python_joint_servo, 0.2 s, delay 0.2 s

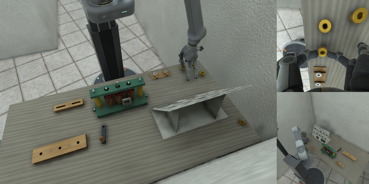R joints -54 64 -13 90 17 34 26, 472 401 35, -1 0 -100, 99 -15 -1, 24, tips 0 -25 158, 30 113 166, 0 21 160, -30 112 167. Torso joints 877. Base. Camera 976 -217 781, -50 25 -83, 45 89 0
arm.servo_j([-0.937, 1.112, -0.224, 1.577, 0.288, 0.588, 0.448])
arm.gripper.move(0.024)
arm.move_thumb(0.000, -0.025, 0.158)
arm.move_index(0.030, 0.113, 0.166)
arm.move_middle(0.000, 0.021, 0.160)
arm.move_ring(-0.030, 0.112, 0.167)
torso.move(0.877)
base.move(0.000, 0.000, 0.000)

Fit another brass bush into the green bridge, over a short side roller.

arm.servo_j([-0.930, 0.933, -0.254, 1.708, 0.240, 0.647, 0.413])
arm.gripper.move(0.008)
arm.move_thumb(0.000, -0.019, 0.155)
arm.move_index(0.030, 0.099, 0.175)
arm.move_middle(0.000, 0.011, 0.156)
arm.move_ring(-0.030, 0.099, 0.175)
